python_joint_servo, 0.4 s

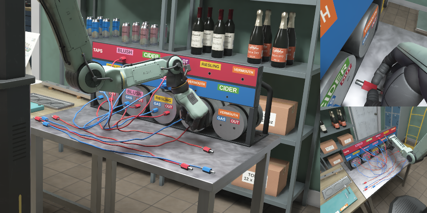R joints 19 15 84 -14 -75 84, 640 -210 48, 38 28 -88, -2 -95 -31, 2, tips 22 39 129, 25 69 131, 8 52 84, -13 49 75. Torso joints 758. Base. Camera -860 -985 558, 82 51 -25, 54 -84 7
arm.servo_j([0.326, 0.256, 1.459, -0.249, -1.310, 1.459])
arm.gripper.move(0.002)
arm.move_thumb(0.022, 0.039, 0.129)
arm.move_index(0.025, 0.069, 0.131)
arm.move_middle(0.008, 0.052, 0.084)
arm.move_ring(-0.013, 0.049, 0.075)
torso.move(0.758)
base.move(0.000, 0.000, 0.000)

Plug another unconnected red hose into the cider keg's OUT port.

arm.servo_j([0.320, 0.296, 1.401, -0.253, -1.299, 1.455])
arm.gripper.move(0.000)
arm.move_thumb(0.023, 0.044, 0.127)
arm.move_index(0.025, 0.065, 0.130)
arm.move_middle(0.008, 0.052, 0.085)
